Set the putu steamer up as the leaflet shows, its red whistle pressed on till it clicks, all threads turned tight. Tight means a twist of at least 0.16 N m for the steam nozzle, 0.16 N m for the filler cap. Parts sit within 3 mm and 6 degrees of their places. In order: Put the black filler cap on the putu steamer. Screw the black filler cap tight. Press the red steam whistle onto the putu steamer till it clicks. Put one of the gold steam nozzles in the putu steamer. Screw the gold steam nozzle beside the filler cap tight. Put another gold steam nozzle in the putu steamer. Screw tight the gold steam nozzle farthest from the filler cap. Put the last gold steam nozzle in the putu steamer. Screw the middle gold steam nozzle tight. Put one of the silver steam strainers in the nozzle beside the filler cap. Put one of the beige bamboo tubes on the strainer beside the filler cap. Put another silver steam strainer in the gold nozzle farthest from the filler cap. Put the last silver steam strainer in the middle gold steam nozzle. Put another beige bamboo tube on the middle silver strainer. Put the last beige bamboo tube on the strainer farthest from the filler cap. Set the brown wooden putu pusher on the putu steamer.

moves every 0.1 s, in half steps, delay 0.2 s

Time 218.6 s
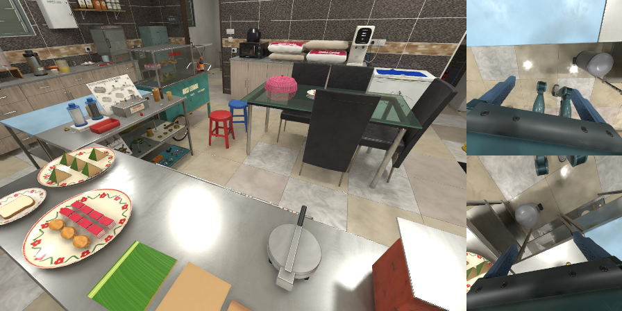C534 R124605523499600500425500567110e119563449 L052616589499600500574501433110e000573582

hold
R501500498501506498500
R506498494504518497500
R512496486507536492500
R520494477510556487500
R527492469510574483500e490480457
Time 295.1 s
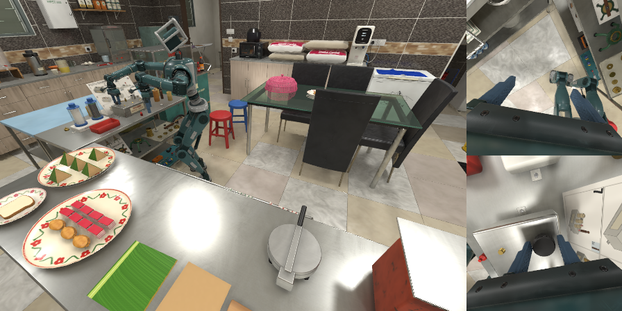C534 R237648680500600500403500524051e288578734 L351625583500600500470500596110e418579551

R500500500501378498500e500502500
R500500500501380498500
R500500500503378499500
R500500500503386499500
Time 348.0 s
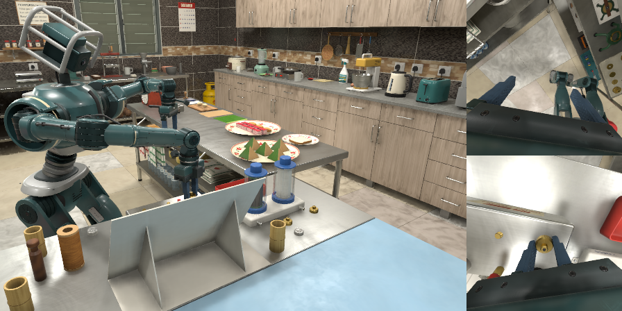C520 R467638521500600500564500577032e407567478 L429615644500600500478500402110e386568705

R500500500502622498500
R500500500502622498500
R500500500502622498500
R500500500502622498500e500488502
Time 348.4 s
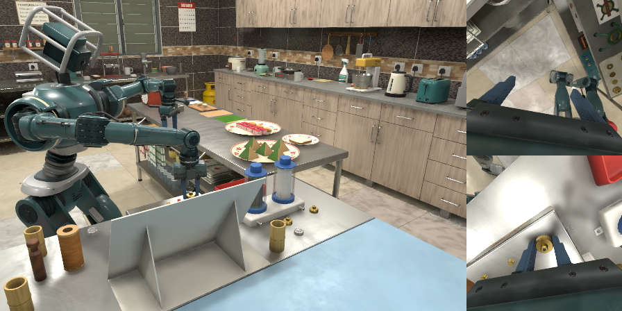C520 R467638521499600500600501501032e407565479 L429615644500600500478500402110e386568705

R500500500500624498500
R500498500500624498500
R500498500500622498500
R500498500500622498500e500486504
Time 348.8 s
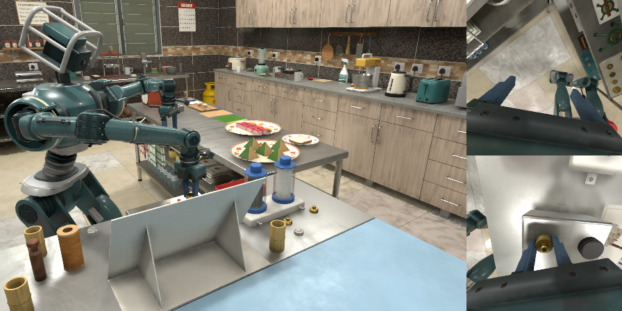C520 R467638521499600500563501422032e407563480 L429615644500600500478500402110e386568705

R500498500500622498500
R500498500500622498500
R500498500500622498500
R500498500500622498500e500480508
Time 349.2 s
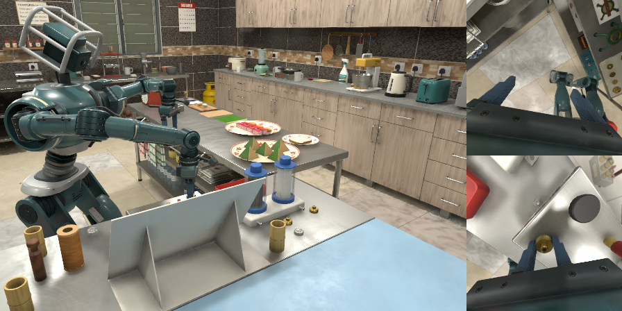C520 R467638521500600501478500402032e407561480 L429615644500600500478500402110e386568705

R500498500500622498500
R500498500500622498500
R500498500502622498500
R500498500502622498500
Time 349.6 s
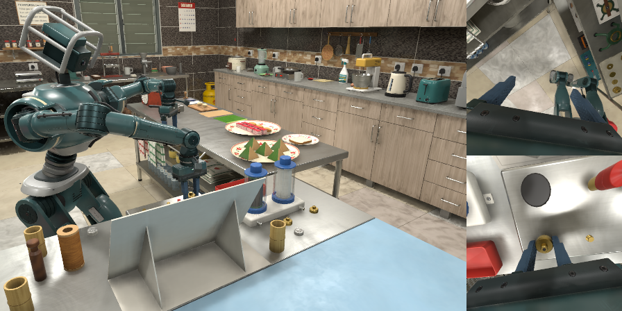C520 R467638521500600500410500456032e408558482 L429615644500600500478500402110e386568705

R500498500502622498500
R502498500502624498500
R502498500502616498500e500478512
R502498498500576498500
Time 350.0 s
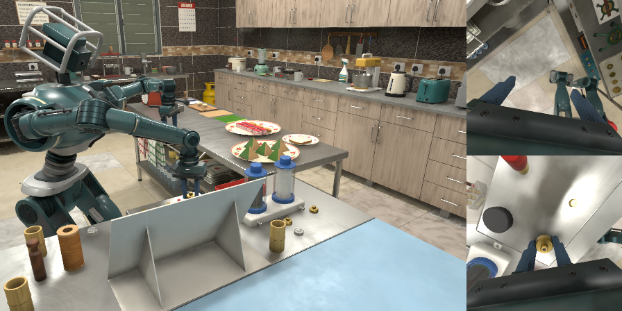C520 R467638521500600500409500541034e408555484 L429615644500600500478500402110e387568705

R502498498500530498500
hold
R502498500
R502498500498502498515
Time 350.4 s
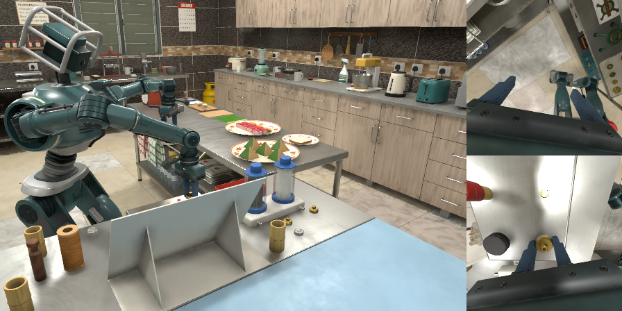C520 R467638521500600500427499569032e408553485 L429615644500600500478500402110e386568705

hold
R500500500500502500500
hold
R498498500500498500500
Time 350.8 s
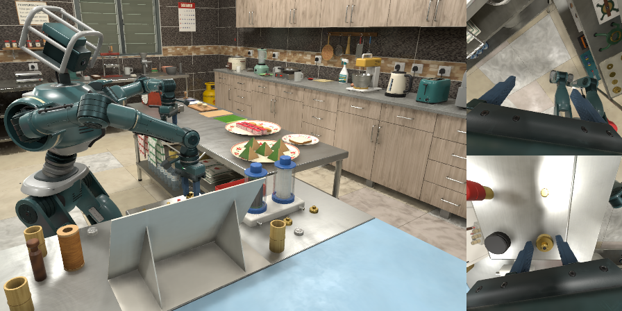C520 R467638521500600500428500569047e408553485 L429615644500600500478500402110e387568705

R498484500500486500500
R496466498500472500500
R474450488500462500500
R446442474500458502500
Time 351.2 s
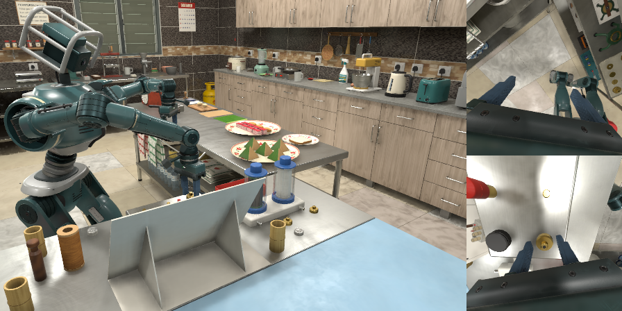C520 R467634521500600500421500562047e407551484 L429615644500600500478500402110e386568705

R416450460500464502500
R396466452500474502500
R384482448500478502500
R382492447500478502500
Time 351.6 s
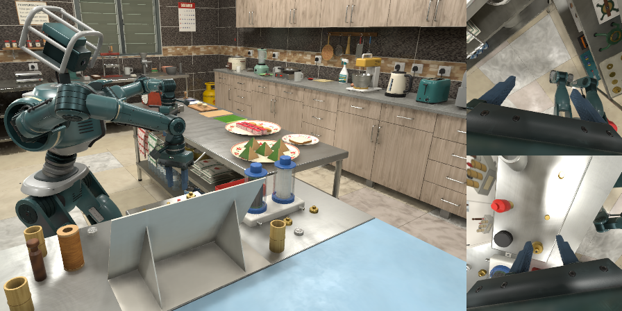C520 R451624513500600500408500540047e394543471 L429615644500600500478500402110e386568705

R380500447500478502500e400524414
R380504447500480502500e392554412
R384518448500480502500e388574420
R388532448500478502500e388580438
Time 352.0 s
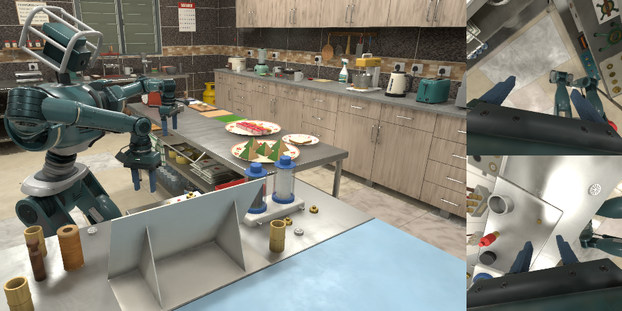C520 R426623502501600500403501524047e372547452 L429615644500600500478500402110e386568705

R398550452500478502500e392584454
R410558458500482502500e402574472
R434548470500486502500e422554484
R458530482500492502500e452538494
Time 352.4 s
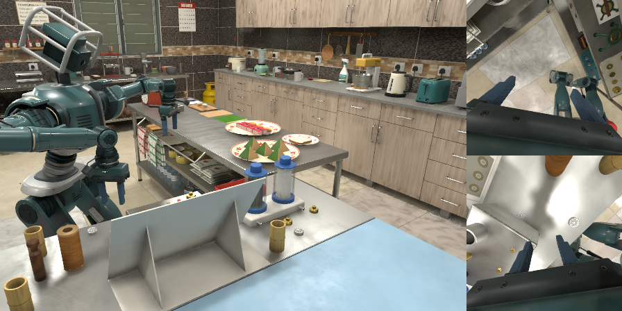C520 R404632492501600500400501509047e349564442 L429614644500600500478500402110e386568705

R480514492498496502500
hold
hold
hold
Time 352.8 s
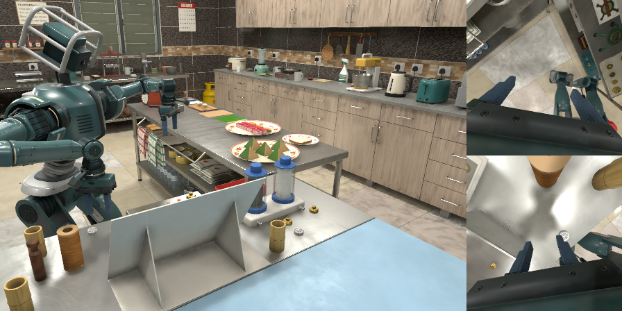C520 R399636489500600500400500505047e342569441 L429615644500600500478500402110e386568705

L500498500
R500492500e498490500 L500490500e500492500
R500476500e498476500 L500476500e500478500
R500460500e498466500 L500462500e500466500
R500452500e496462500 L500452500e502460500
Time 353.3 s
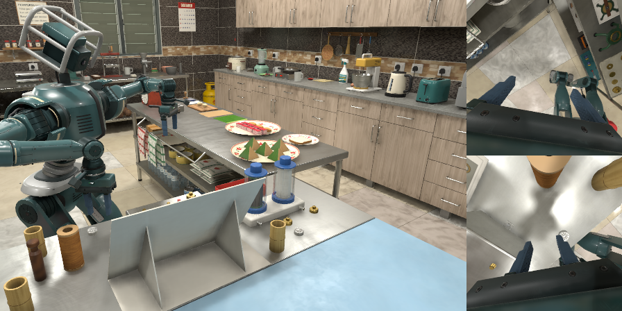C520 R399635489500600500400500505047e342567441 L429613644500600500478500402110e387566705

R500458500e498464500 L500458500e502462500
R500464500e500464500 L500464500e500464500
R500466500e500464500 L500466500e500464500
R500464500e500464500 L500464500e500466500
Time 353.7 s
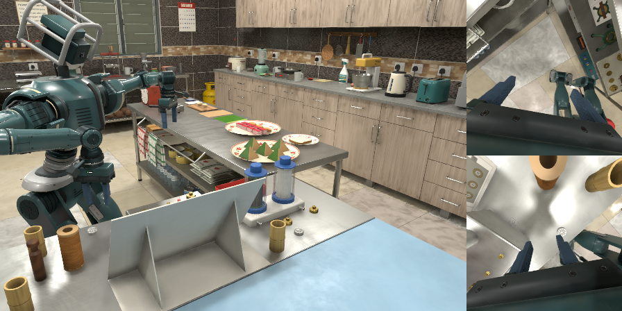C520 R399625489500600500400500505047e342559441 L429604644500600500478500402110e387558705

R500468500e500466500 L500468500e500468500
R500470500e500470500 L500472500e500470500
R500472500e500470500 L500472500e500470500
R500472500e500470500 L500470500e500468502
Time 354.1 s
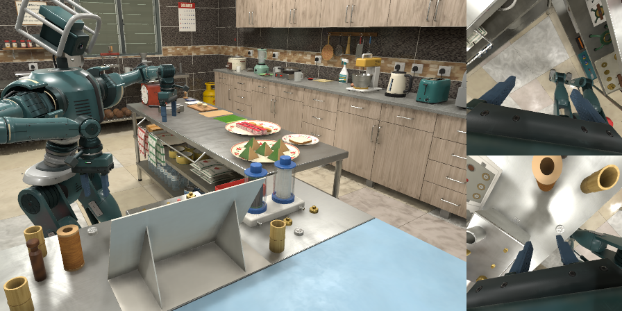C520 R399618489500600500400500505047e342552441 L429597644500600500478500402110e387551705

R500480500e502468500 L500478500e498468500
R500492500
hold
hold
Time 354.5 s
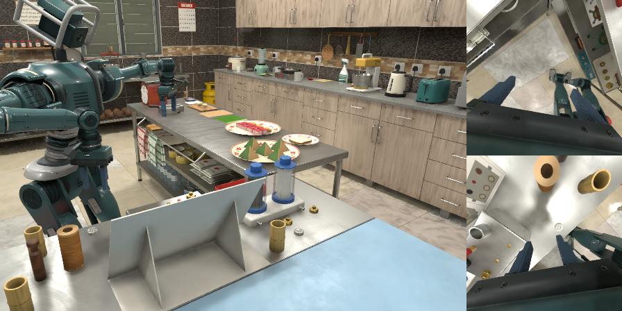C520 R399613489500600500400500505047e343546441 L429592644500600500478500402110e387545705

hold
hold
B500501499
B500503494
B500506487
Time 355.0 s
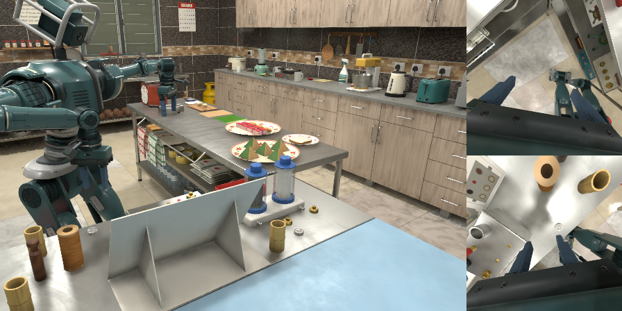C520 R399613489500600500400500505047e342546441 L429592644500600500478500402110e387545705

B501509480
B501513473
B502516466
B502519459
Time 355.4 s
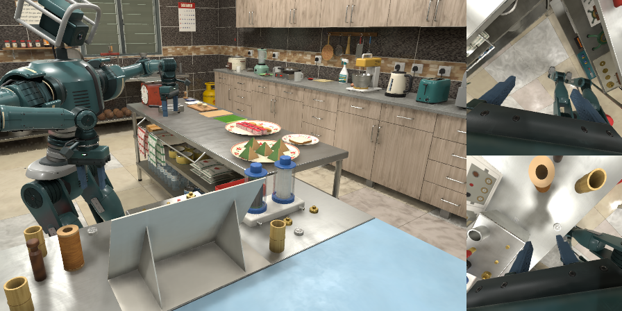C520 R395613489500600500400500510047e336546445 L433592642500600500474500403110e395545705

B503522453
B503525447
B503528442
B504530437
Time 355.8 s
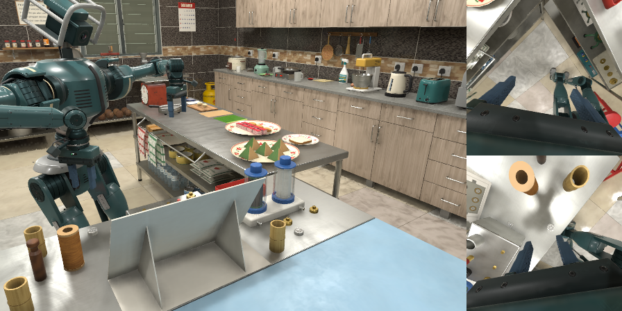C520 R387613491500600500402500522047e321546455 L443592638500600500462500407110e415545705

B505532432
B505534428
B505535424
B505537421
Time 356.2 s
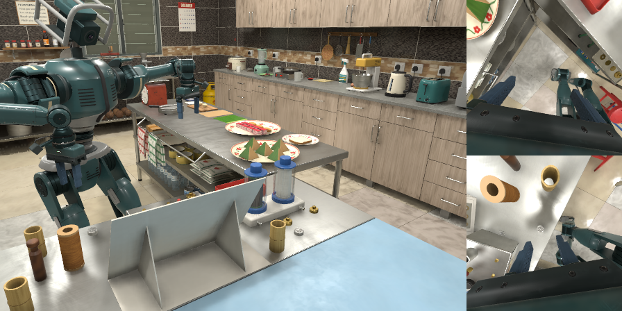C520 R374613496500600500409500540047e302546474 L457592629500600500445500416110e444545701

B506538419
B506539417
B506539416
B506539415
